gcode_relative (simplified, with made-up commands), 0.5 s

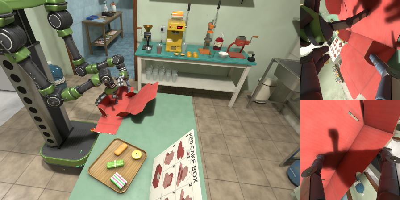R 453 -69 822, -34 -10 -94, -75 -58 33, 126, tips 0 -75 145, 12 74 147, -12 74 147. L 565 29 896, 27 -87 -42, 37 49 -79, 100, tips 0 59 145, 12 -58 146, -12 -59 147. Base. Camera 831 -905 1534, -7 79 -61, 99 12 4

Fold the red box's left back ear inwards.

T1 M100 (index) 0.0 1.2 -0.7
T2 G91 G1 X5.9 Y51.0 Z-9.0 A5.4 B1.6 C0.1 S98.8
